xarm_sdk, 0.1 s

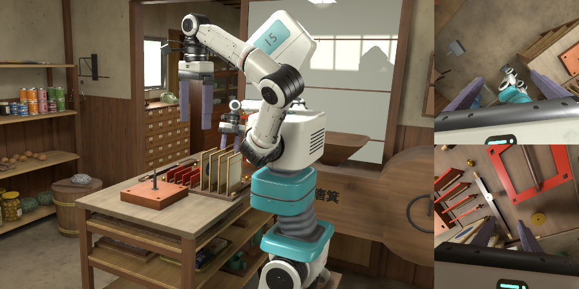R 469 -355 125, 0 21 -98, -55 -81 -18, 59. L 179 400 431, 0 -1 -100, 87 -50 0, 128. Base. Camera -406 1291 604, 48 -85 -22, -86 -50 3
right.set_servo_cartesian([469.5, -354.7, 124.9, -169.6, 6.5, -33.0])
right.set_gripper_position(392)
left.set_servo_cartesian([179.3, 399.6, 431.2, 179.8, 0.2, 59.9])
left.set_gripper_position(850)
base.move(0.0, 0.0, 0.0)

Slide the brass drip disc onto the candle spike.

right.set_servo_cartesian([441.3, -389.8, 118.7, -172.1, 15.7, -42.5])
left.set_servo_cartesian([179.3, 399.7, 431.2, 179.9, 0.2, 59.9])
